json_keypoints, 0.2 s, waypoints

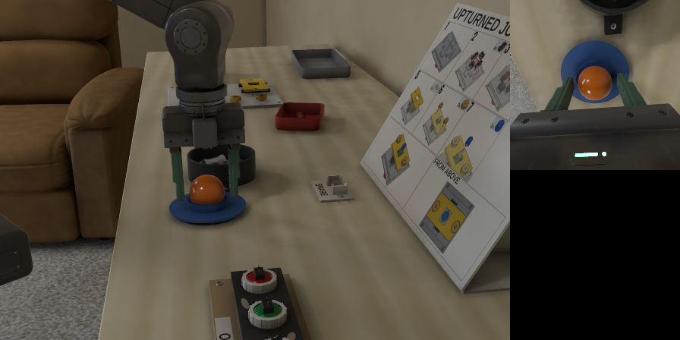R 312 -450 34, 0 0 -100, 82 -57 0, 66. Camera -221 -1161 394, 62 70 -35, 74 -67 -3
{"arm": {"points": [312.1, -450.5, 154.3, 277.0, -425.8, 34.4, 347.1, -475.0, 34.3]}}

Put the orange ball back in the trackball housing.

{"arm": {"points": [311.7, -450.4, 154.4, 289.2, -434.6, 34.3, 334.6, -466.6, 34.5]}}
